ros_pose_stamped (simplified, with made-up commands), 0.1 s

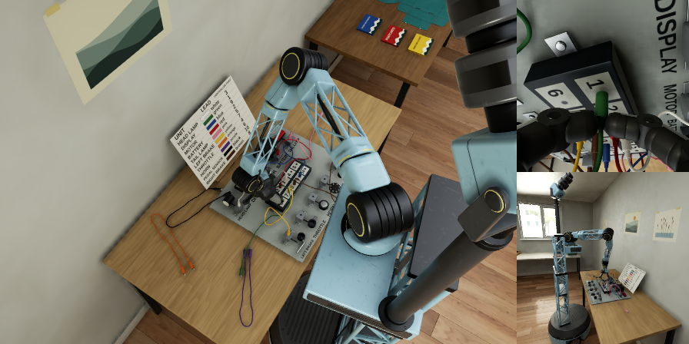R 428 -262 71, -27 -42 -86, 83 -55 1, 5, tips 0 -16 158, 30 95 176, 0 12 161, -30 95 176. Base. Camera 167 583 1657, 19 -49 -85, -93 -38 0
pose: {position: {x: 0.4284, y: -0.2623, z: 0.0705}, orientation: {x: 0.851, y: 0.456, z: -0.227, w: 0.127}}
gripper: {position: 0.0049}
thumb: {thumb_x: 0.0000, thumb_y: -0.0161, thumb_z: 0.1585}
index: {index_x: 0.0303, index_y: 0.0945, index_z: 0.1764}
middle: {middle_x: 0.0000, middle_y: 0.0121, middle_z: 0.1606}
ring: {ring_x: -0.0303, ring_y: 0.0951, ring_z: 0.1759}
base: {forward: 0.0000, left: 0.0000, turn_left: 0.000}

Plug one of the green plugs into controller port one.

pose: {position: {x: 0.4284, y: -0.2610, z: 0.0689}, orientation: {x: 0.851, y: 0.457, z: -0.227, w: 0.126}}
gripper: {position: 0.0040}
thumb: {thumb_x: 0.0000, thumb_y: -0.0171, thumb_z: 0.1584}
index: {index_x: 0.0303, index_y: 0.0963, index_z: 0.1759}
ring: {ring_x: -0.0303, ring_y: 0.0965, ring_z: 0.1758}
